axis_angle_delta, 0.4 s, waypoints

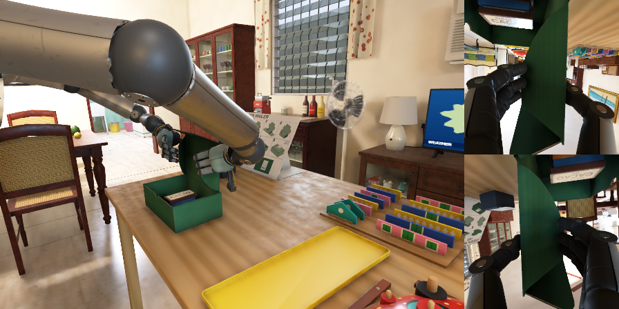R 611 -91 177, 5 93 -37, -100 6 1, 44, tips 0 -32 145, 23 30 147, 0 30 147, -23 35 147. L 604 94 178, 11 -92 -38, 99 12 1, 45, tips 0 33 145, 23 -29 147, 0 -30 146, -23 -38 146. Base. Camera 213 -800 411, 54 80 -25, 82 -57 -4

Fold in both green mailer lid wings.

right position: 1.0 1.7 -0.1; rotation: -0.38 0.56 -0.74 0.2; gripper: 3.6; thumb: 0.0 0.7 0.0; index: 0.0 -1.4 0.0; middle: 0.0 -0.6 0.0; ring: 0.0 0.2 0.0
left position: 1.0 -1.7 -0.1; rotation: 0.56 0.62 0.55 0.2; gripper: 4.5; thumb: 0.0 -0.3 0.0; index: 0.0 1.3 0.0; middle: 0.0 0.3 0.0; ring: 0.0 0.0 0.0
base: 0.0 0.0 0.0
